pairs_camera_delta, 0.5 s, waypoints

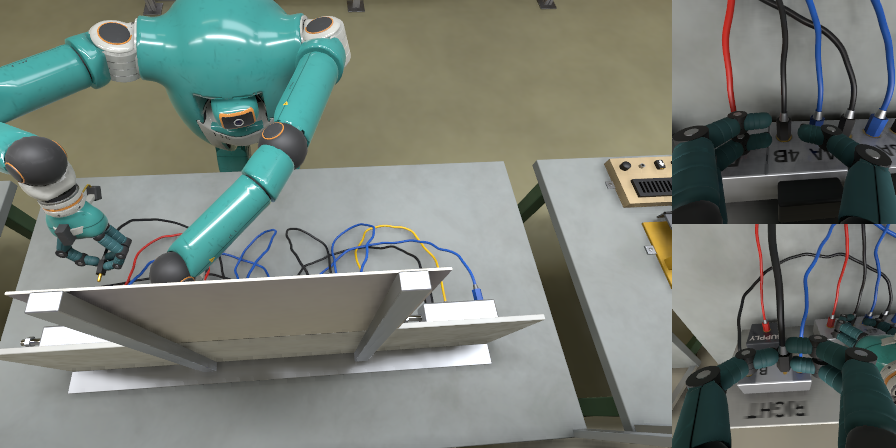R -437 76 727, 0 72 69, 100 -4 4, 8, tips 0 -14 129, 12 9 130, -12 14 131. L -258 205 838, 5 52 85, 100 -5 -3, 25, tips 0 22 130, 12 -20 131, -12 -19 131. Base. Camera 931, 3 -44 -90

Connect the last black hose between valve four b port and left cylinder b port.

R: position x=+8 y=+0 z=-1 grip=-8 thumb thumb_x=+0 thumb_y=+14 thumb_z=-9 index index_x=+0 index_y=-11 index_z=-7 middle middle_x=+0 middle_y=-14 middle_z=-8 | L: position x=+13 y=-77 z=-69 rotation rx=-3.2 ry=-2.8 rz=-4.5 grip=-1 thumb thumb_x=+0 thumb_y=-2 thumb_z=+0 index index_x=+0 index_y=-1 index_z=+0 middle middle_x=+0 middle_y=-1 middle_z=-1 | base forward=+0 left=+0 turn_left=+0.0
